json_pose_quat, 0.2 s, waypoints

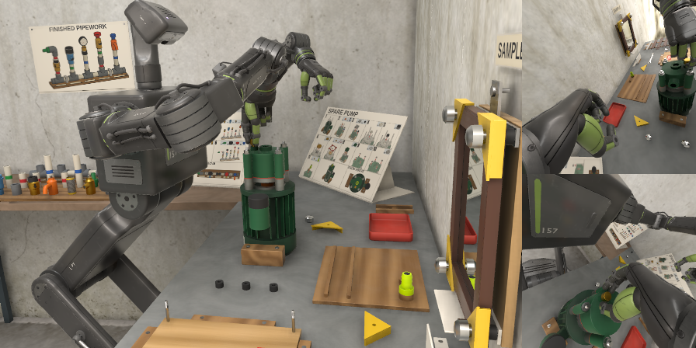R 299 2 285, 0 0 -100, -58 81 0, 23, tips 15 28 124, 24 65 126, 7 66 126, -10 40 66, -21 39 60. L 371 297 338, 0 -26 -97, -82 55 -15, 8, tips 18 -30 106, 18 -64 108, 6 -44 74, -10 -40 66, -22 -39 60. Base. Camera 724 -1033 487, -36 90 -25, 93 36 -5
{"right": {"position": [0.299, 0.002, 0.285], "rotation": [0.001, 0.306, -0.952, -0.001], "gripper": 0.023, "thumb": [0.015, 0.028, 0.124], "index": [0.024, 0.065, 0.126], "middle": [0.007, 0.066, 0.126], "ring": [-0.010, 0.040, 0.066], "little": [-0.021, 0.039, 0.060]}, "left": {"position": [0.371, 0.297, 0.338], "rotation": [0.059, 0.458, -0.880, 0.114], "gripper": 0.008, "thumb": [0.018, -0.030, 0.106], "index": [0.018, -0.064, 0.108], "middle": [0.006, -0.044, 0.074], "ring": [-0.010, -0.040, 0.066], "little": [-0.022, -0.039, 0.060]}, "base": [0.000, 0.000, 0.000]}

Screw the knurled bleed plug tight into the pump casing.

{"right": {"position": [0.299, 0.003, 0.284], "rotation": [0.000, 0.541, -0.841, 0.001], "gripper": 0.021, "thumb": [0.015, 0.030, 0.124], "index": [0.024, 0.062, 0.126], "middle": [0.007, 0.064, 0.126], "little": [-0.021, 0.039, 0.059]}, "left": {"position": [0.372, 0.297, 0.337], "gripper": 0.009, "thumb": [0.018, -0.030, 0.107], "little": [-0.021, -0.039, 0.060]}}
